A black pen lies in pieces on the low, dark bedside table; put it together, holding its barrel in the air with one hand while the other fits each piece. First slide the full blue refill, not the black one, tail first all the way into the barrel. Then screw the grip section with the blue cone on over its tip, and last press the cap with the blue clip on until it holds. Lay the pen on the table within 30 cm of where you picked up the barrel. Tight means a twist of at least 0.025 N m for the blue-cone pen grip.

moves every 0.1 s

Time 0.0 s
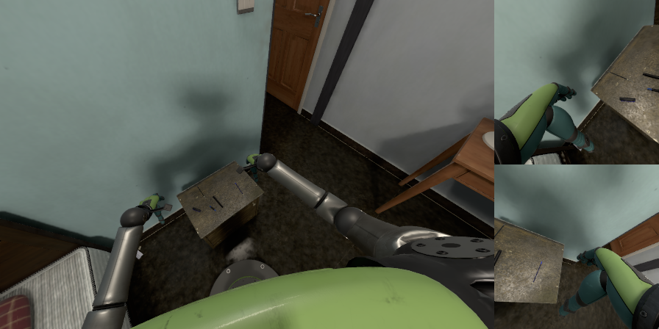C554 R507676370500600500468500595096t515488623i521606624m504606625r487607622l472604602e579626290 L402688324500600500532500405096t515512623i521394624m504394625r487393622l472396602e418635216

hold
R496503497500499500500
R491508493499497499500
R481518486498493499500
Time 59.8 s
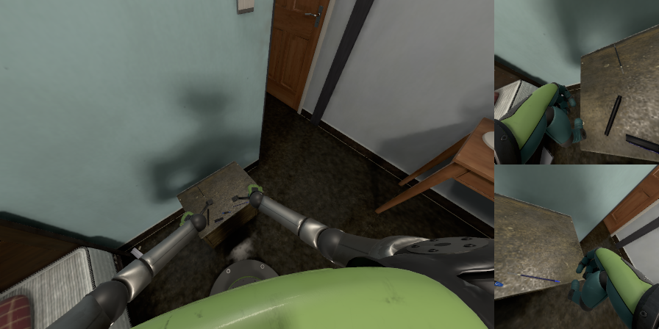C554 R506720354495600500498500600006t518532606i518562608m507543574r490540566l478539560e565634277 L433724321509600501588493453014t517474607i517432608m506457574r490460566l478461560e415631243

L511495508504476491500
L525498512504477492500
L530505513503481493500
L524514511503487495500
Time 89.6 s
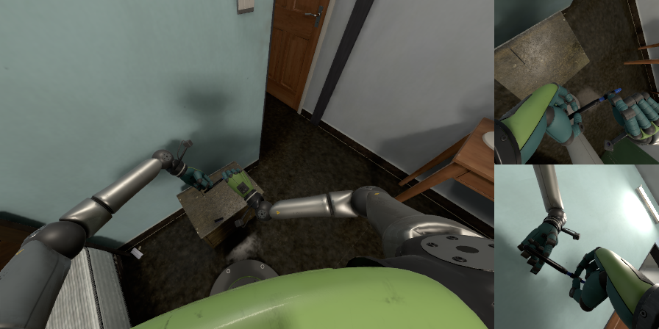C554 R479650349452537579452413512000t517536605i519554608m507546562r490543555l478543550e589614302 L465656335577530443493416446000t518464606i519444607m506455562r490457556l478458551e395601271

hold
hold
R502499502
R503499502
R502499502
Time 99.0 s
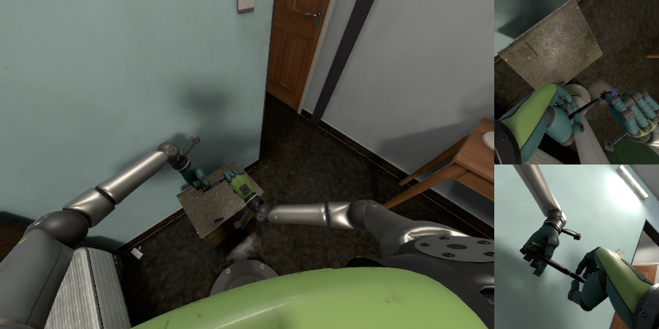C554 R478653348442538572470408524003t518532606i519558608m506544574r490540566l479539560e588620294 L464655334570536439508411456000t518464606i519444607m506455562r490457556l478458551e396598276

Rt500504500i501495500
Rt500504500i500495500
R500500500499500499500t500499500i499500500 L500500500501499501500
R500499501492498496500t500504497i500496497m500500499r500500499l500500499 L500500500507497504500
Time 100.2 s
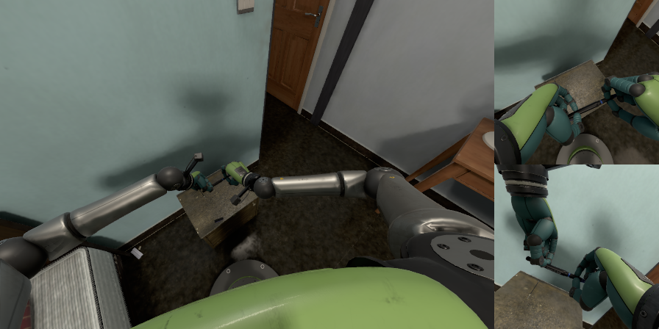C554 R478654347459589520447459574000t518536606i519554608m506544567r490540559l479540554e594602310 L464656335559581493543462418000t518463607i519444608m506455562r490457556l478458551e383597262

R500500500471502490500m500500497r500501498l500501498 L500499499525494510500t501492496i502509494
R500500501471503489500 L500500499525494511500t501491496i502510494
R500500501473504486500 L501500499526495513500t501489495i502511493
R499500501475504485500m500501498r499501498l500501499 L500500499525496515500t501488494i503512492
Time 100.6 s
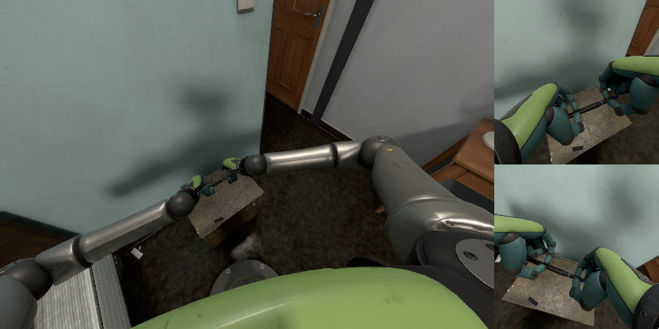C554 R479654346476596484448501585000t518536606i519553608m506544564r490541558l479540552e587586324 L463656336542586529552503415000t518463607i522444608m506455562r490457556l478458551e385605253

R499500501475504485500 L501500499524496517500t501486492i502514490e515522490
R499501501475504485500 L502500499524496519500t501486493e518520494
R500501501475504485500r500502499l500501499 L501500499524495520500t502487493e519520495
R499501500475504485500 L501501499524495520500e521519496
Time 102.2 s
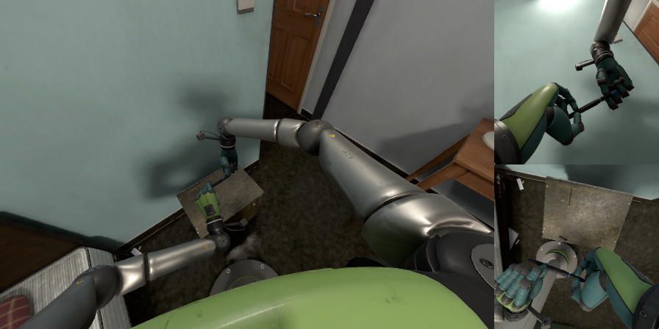C554 R480653344511547413486588546000t517536606i519554608m506545563r490543556l478542551e546580332 L462655337478537590528591470000t518463607i519444608m506455562r490457556l478458551e409625251

Rt500501500i500499500
Rt500499500i500501500
Rt500498500i499501500
Rt500497500i499502500
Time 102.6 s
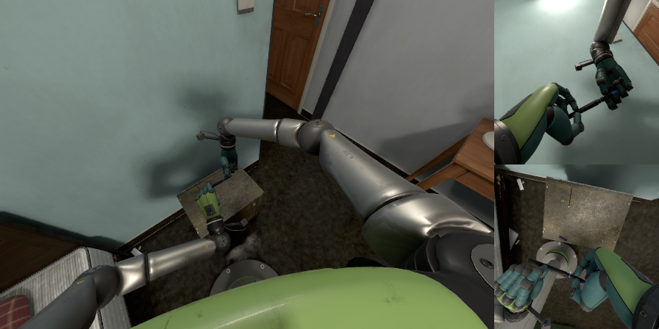C554 R480653344511547413486588546000t517535606i519555609m506545563r490543556l478542551e546580332 L463655337479537590528591469000t518463607i519444608m506455562r490457556l478458551e410625251

Rt500497500i499503500 Lt501491495i502511492
Rt500492500i499510499m500500502r500499502l500499501 Lt500495498i501508495
Rt500491501i499511499m500500506r500498506l501498505
Rt500495501r500499504l500498504
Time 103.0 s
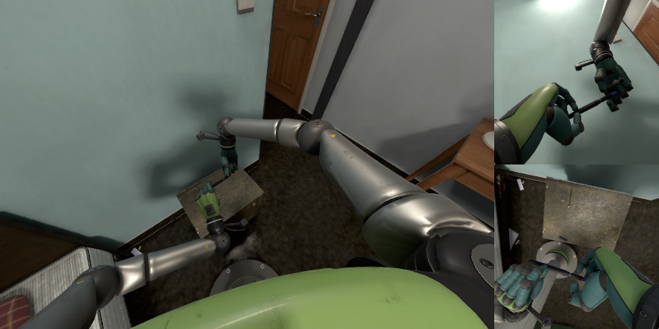C554 R480653344511548413486588546013t517526606i518565608m506545567r490541559l478540553e546580332 L462655337479537590528591469000t518463607i519444608m506455562r490457556l478458551e410625251

Rt500499500m500500506r500497504l501498506 Li502507495
Rm500499505r500498504
Rm500499505l501499504
R500500501503500502500 L499500501497501497500
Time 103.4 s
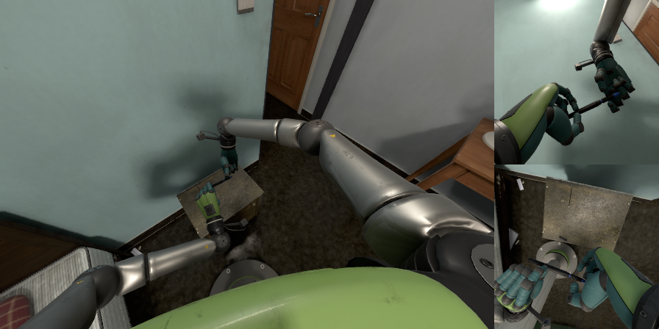C554 R480653344511548413486587546014t517527606i517567608m506544573r490539564l479539559e546580332 L462655337479538590528591469000t518463607i520444608m506455562r490457556l478458551e410625251

R500498502510499506500r500500502 L499499501490504492500
R500496503518497510500 L498499501484506486500
R500495502523497514500r500501501 L498499501479507481500i501508494e474486495
R501494501526497516500r500501501 L498499501476507479500t501492497i501509494e473483497
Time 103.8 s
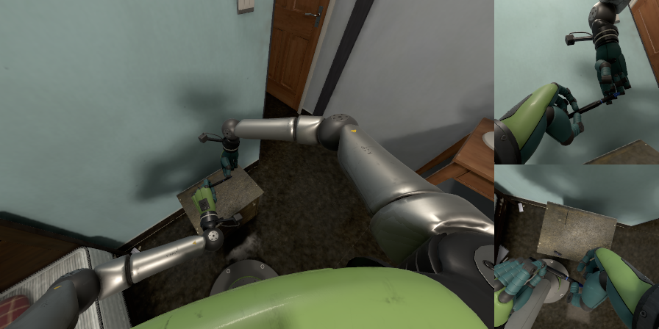C554 R479653346504572431470567568014t517527606i517567608m506544574r490540565l479539559e559577334 L462655337499563578543571444000t518463607i520444608m506455562r490457556l478458551e401622249

R502493500527496517500 L499499501475507479500t501494497i501508494e474482498
R502495498527496517500 L499499501475506479500e476481500
R502497496526496516500 L498500502475506478500t501492497i500509494e477480503
R502498495526496516500 L498500502474505479500t501491495i500510493e479478506
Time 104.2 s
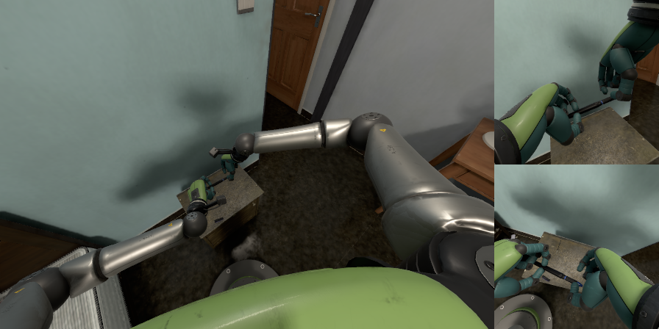C554 R480652346489591460455531584014t517527606i517567608m506544574r490540566l479539559e577574332 L463656337525581553553534422000t518464607i520444607m506455562r490457556l478458551e391613249

R501499495527496517500 L498500501473504481500t501489494i501511492e481476511
R502500496528495516500e532535475 L499501501472505483500t502488494i503512492e484475516
R502500496529496513500e527543470 L499501501472505486500t502487493i503513491e488474519
R502501497530497512500 L499501501472506487500
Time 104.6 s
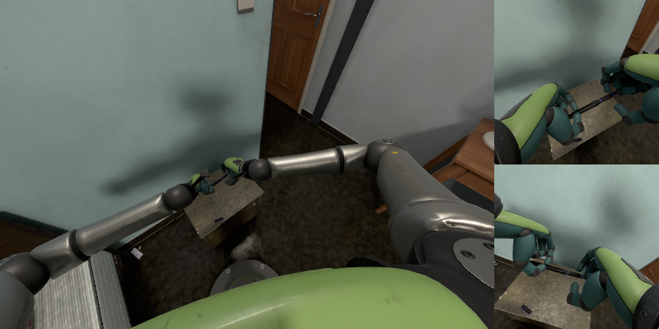C554 R479651345467594503447478582014t517527606i517567608m506544574r490540566l479539559e590587322 L464656336552585511549481415000t518463607i519444607m506455562r490457556l478458551e384603255

R502501498530498511500 L500501501473506488500
R502502498529499510500e512540465 L500501501474506488500
R502503497528500511500e508538464 L500501501475507488500
R502504498527501511500e504535465 L499501500476507489500
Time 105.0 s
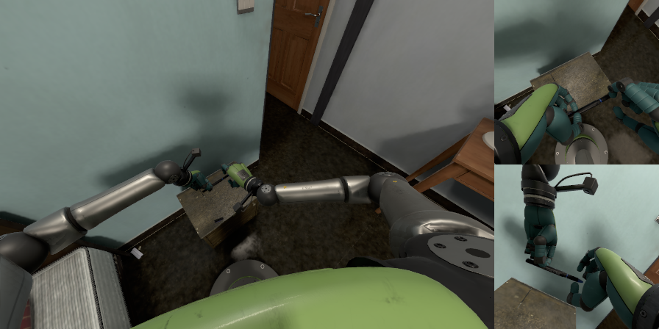C554 R479651345453581535451443566014t517527606i517567608m506544574r490540566l479539559e596604307 L464656335564574479536447423000t518463607i519444607m506455562r490457556l478458551e383595264

R502505499526502510500e500534464 L500501500477507489500t501488494i503512492
R502505499526502510500e494529470 L501501500477507488500t501491496i502510493
R502506498526502511500e489522480 L501501500478508488500t500495498i501507496
R501505499524503511500 L501501500480508489500
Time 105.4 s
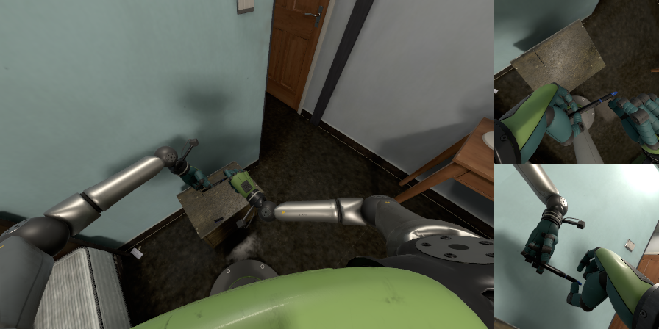C554 R480651345444554563463416539014t517527606i517567608m506544574r490540566l479539559e595615295 L464656334571550450516419443000t518463607i519444607m506455562r490457556l478458551e390595272

R500504498519503508500 L501500500484507492500
R500501498510501504500 L501500500492504496500
R500500500
hold
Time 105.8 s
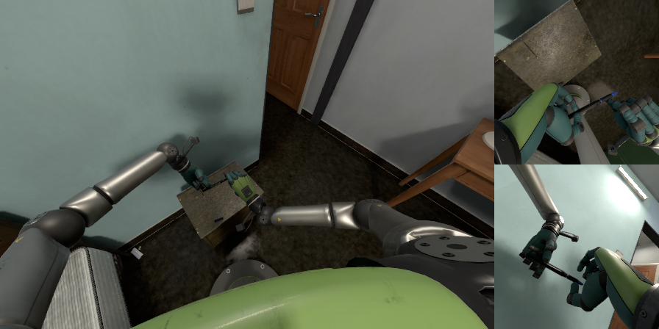C554 R480652345441538572470408524014t517527606i517567608m506544574r490540566l479539559e591619294 L464655334571536439506411455000t518463607i519444608m506455562r490457556l478458551e395596276

hold
R498503503t500504500i500496500
R496505505t500505500i500495500
R496503504
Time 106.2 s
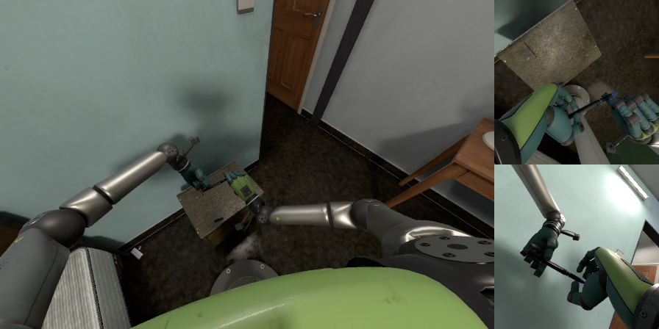C554 R479653346441538572470408524010t517529606i517565608m506544574r490540566l479539559e589619294 L464655334570536439507411455000t518463607i519444608m506455562r490457556l478458551e395596276

Ri501495500
Ri500495500
Rt500501500i500495500
Rt500502500i500495500
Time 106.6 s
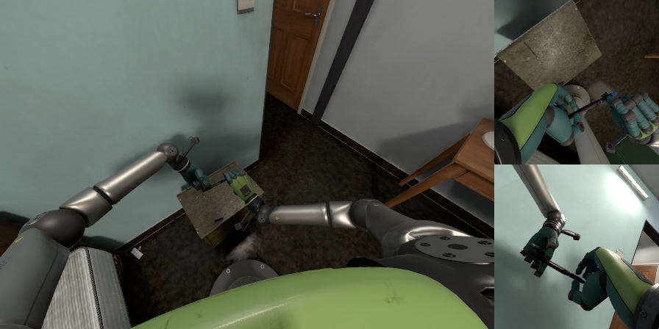C554 R478653346441538572470408524004t517532606i518559608m506544574r490540566l479539559e589619294 L464655334570536439507411455000t518463607i519444608m506455562r490457556l478458551e395596276

Rt501503500i501495500
Rt501504500i501495500
R500500500499500499500t500504500i501495500 L500500500501499500500
R500500501492499497500t500501499i500498498 L499500500507497503500
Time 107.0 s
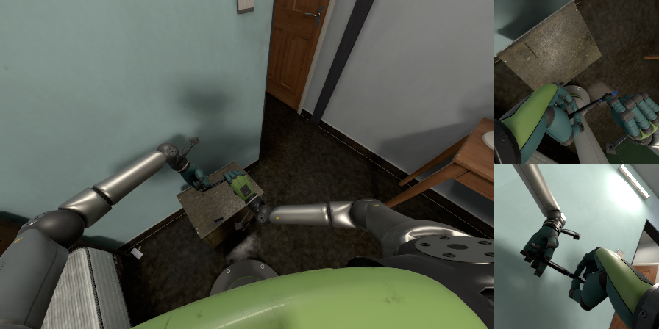C554 R479653346442538572470408525000t518535607i519555609m506544574r490540566l479539559e589619294 L464655334571537440507411454000t518463607i519444608m506455562r490457556l478458551e395596276

R500499502484497494500t500506496i501493495m500500498r500500498l500501498 L499499499514494507500
R500498502478497492500t501511493i502489492m500500497r500500497l501500497 L500499499519493510500
R500498502475498490500t502513493i503489493m500500497l501500497e513485509 L500499499522493511500i502507495
R499498502474498490500t502513493i503487493m500500497r500500497l501500497e508481518 L499499499523493511500t500493497i502508494
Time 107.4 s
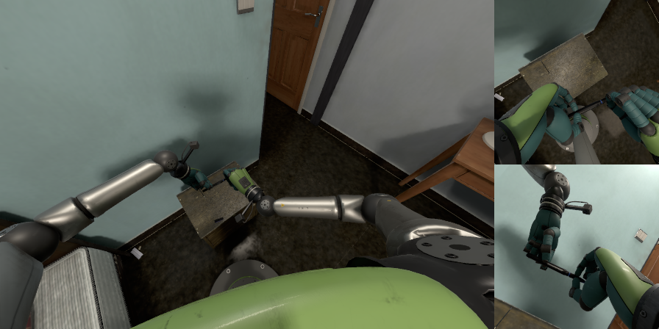C554 R479654347446564554459424549000t518536606i519554607m506544571r490540563l479539557e595615296 L464656334569560459523428434000t518463607i519444608m506455562r490457556l478458551e387594269

R498498501474498490500m500500497r500500497e503473529 L499499498523493511500t500494497
R499499501474499490500t501513493i503487492m500500497l500500498e498466538 L500499498523493511500t500493497i501509494
R499500501473500489500m500500497r500500497l500500498e493462539 L500499499524493511500t500495498i501507495
R499500502472501489500e489460538 L500499499525492511500t501494498i502508495
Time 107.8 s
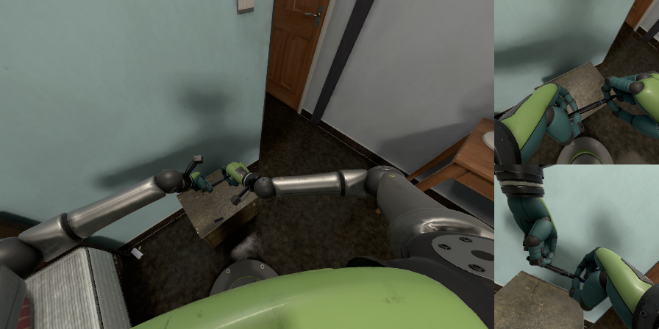C554 R478654346459589519448460575000t518536606i519553608m507544567r490540560l479539554e594601311 L464656335558581496543465416000t518464607i519444607m506455562r490457556l478458551e382595261

R499500501471501489500m500500497r500501497l500501498 L500500499525492511500t501492497i502509494
R499500501472503487500 L501500499525494512500t501491495i502510493
R499501501473504486500m500500497 L501499500525495514500t501489494i502511492
R499501501474504485500m500501498r499501499l500501499 L501499500525496516500t501488494i503512492
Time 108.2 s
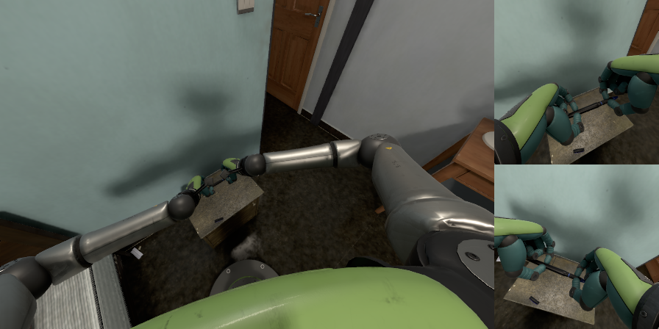C554 R479654346474596487448497585000t518536606i519553608m507544565r491541557l479540552e586585325 L464656336544586527552501415000t518463607i519444607m506455562r490457556l478458551e385605253

R500500501474504484500 L501500499525496517500t501486493i503514490e516522490
R499500500475504485500 L501500499524496518500e517520493
R499501500475504485500m500501499r500501499l500501499 L501500499524496519500t501487493e519520495
R499501501475504485500 L501501499524495519500e521519497
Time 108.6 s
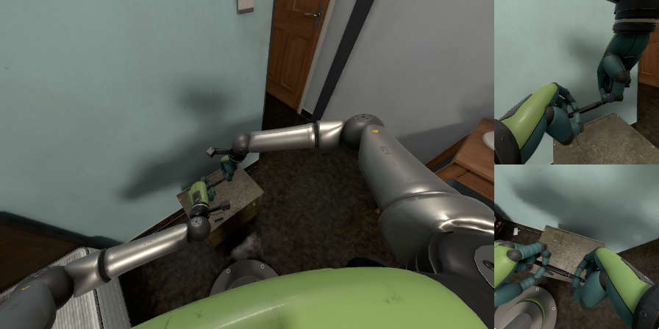C554 R479654345493588453457540581000t518536606i519553608m507545563r490542557l478541551e573575332 L463655336519578559551544426000t518463607i519444608m506455562r490457556l478458551e392614250

R499501501475504485500 L501501499524495519500e522518499
R499501500475504485500 L501501499523495519500e523516501
R499501500475504485500 L501502499523494519500e524515504
R499501500477503487500 L502502499521494517500e524513506
